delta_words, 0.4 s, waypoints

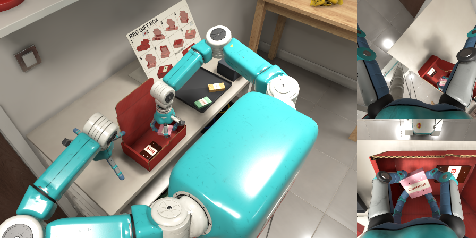R -72 958 751, 0 100 0, -100 0 -9, 55, tips 0 -33 122, 32 0 123, 0 35 123, -31 0 123. L -269 778 506, -29 93 23, -71 -37 60, 126, tips 0 105 99, 104 0 100, 0 -104 100, -104 0 100. Base. Camera 1901, -1 76 64, 100 2 0

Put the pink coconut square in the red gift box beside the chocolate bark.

R left 1 down 44 away 2 tipaway 0 close 15t500509498i486500495m500486496r515500496 L right 0t500500500i502500498m500499498r499500498 B500500500
